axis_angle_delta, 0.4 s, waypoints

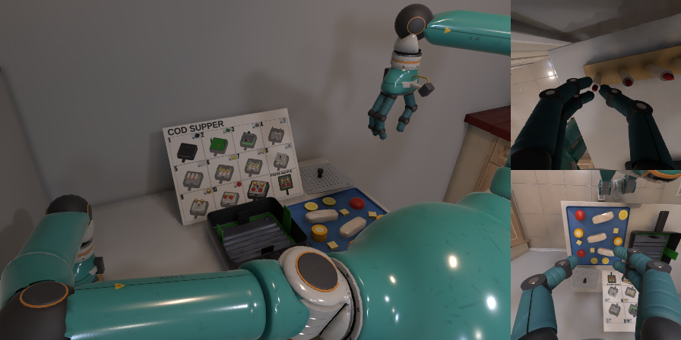R 321 -188 359, 0 0 -100, 0 100 0, 50, tips 0 -34 146, 12 33 147, -12 33 147. L 370 535 78, -9 8 -99, 93 -35 -11, 7, tips 0 13 146, 12 -13 148, -12 -9 147. Base. Camera -214 461 712, 75 -40 -52, -47 -88 0

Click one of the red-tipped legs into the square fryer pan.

right position: 0.0 0.0 0.0; gripper: 5.0; thumb: 0.0 0.0 0.0; index: 0.0 0.0 0.0; middle: 0.0 0.0 0.0
left position: 0.0 0.0 0.0; gripper: 0.0; thumb: 0.0 -2.0 -1.0; index: 0.0 1.6 -0.7; middle: 0.0 1.5 -0.7
